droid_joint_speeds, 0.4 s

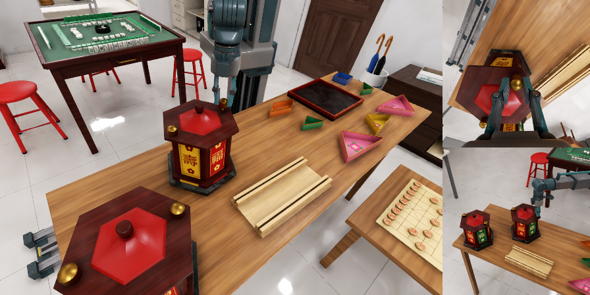R joints -66 102 129 129 0 -101 -168, 334 644 231, 0 0 -100, -81 58 0, 26. Torso joints 605. Base. Camera 574 1157 577, -31 -65 -69, -92 39 5

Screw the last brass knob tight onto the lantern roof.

[0.00, -0.03, -0.002, -0.002, 0.00, 0.03, 0.00, 1.00, 0.000, 0.000, 0.000, 0.000]
